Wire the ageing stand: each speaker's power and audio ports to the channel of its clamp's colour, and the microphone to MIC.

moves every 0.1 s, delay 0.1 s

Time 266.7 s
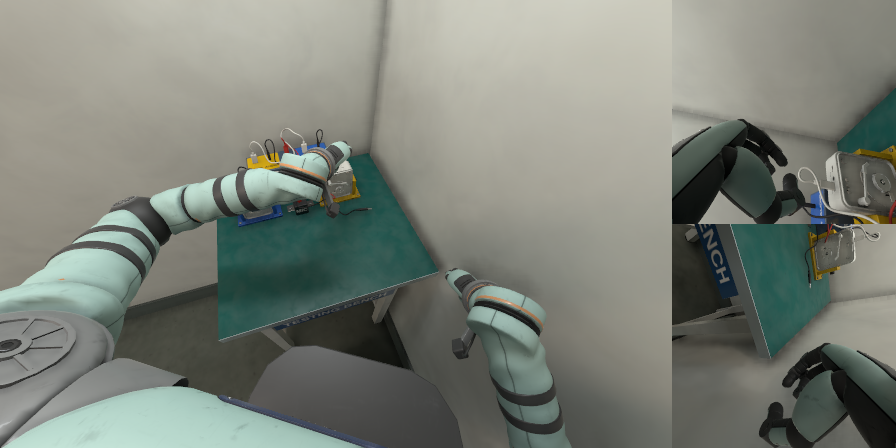C554 R568628295551586506467514593012t515522590i515557592m505537562e576624214 L499595362487580559435538434005t515473590i515448592m505463563e417582309 E514549

L509505490492494486500
L510504491492494486500
L510505491492494486500e509514494
L510506490492493486500e508513493
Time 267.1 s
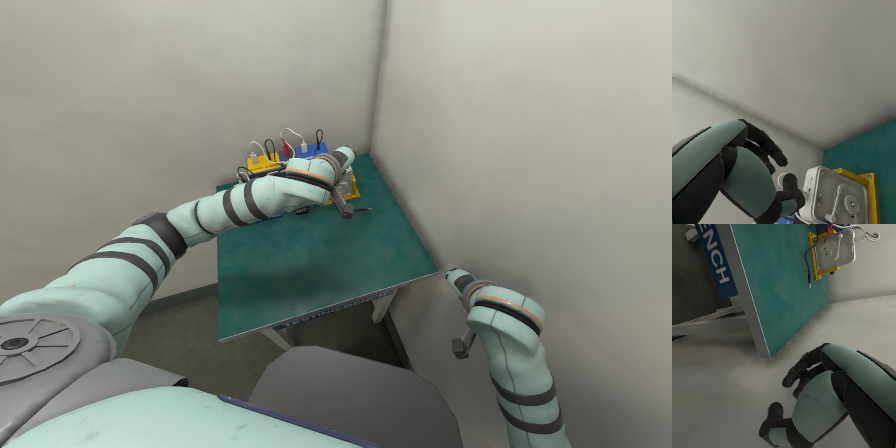C554 R568628295552586506467514593012t515522590i515557592m505537562e576624214 L504598357502589546453542422005t515473590i515448592m505463563e422591306 E514549

L509506491492493486500e508515492
L508508493492494486500e507515491
L507511494492494486500
L506513497492494486500
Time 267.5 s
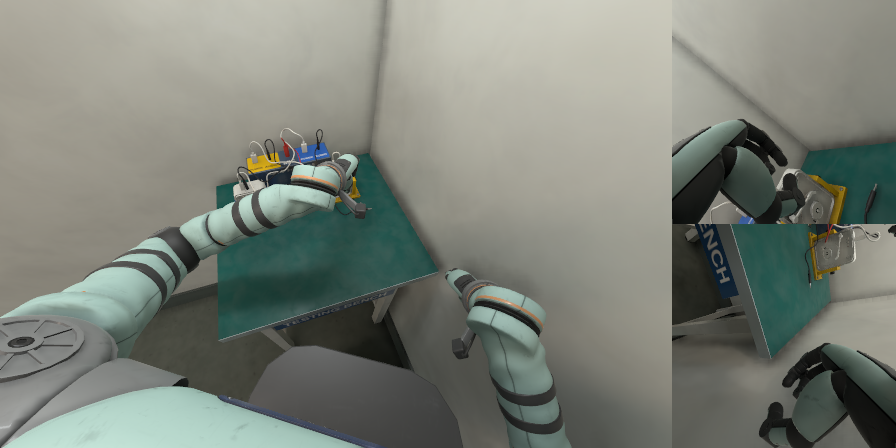C554 R567628295551586506467514593012t515522590i515557592m505537562e576624214 L508602354516592537468540414005t515473590i515448592m505463563e425596303 E514549

L505517500492494486500
L503520502492493486500
L502523505492493486500
L501526508492494486500e497509488
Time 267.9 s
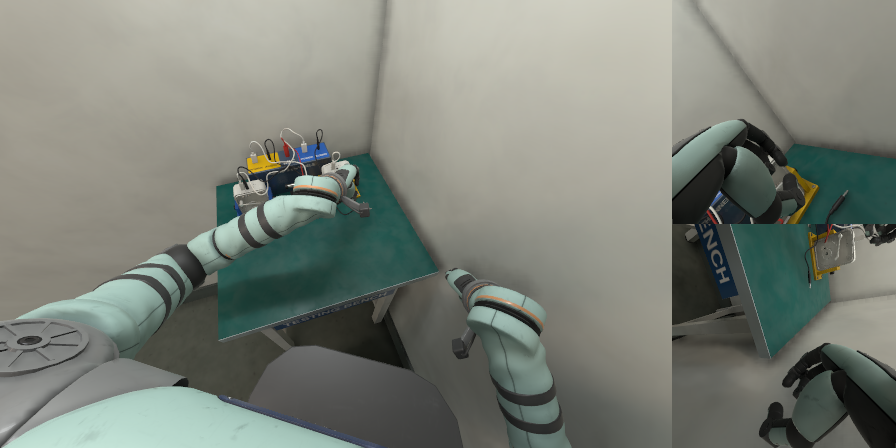C554 R567628295551586506467514593012t515522590i515557592m505537562e576624214 L511610354532591527486533407005t515473590i515448592m505463563e426603297 E514549

L499529510492494486500e496508489
L497531512492493486500e498509489
L497533514492493486500e500509489
L497530514493494487500e502507491
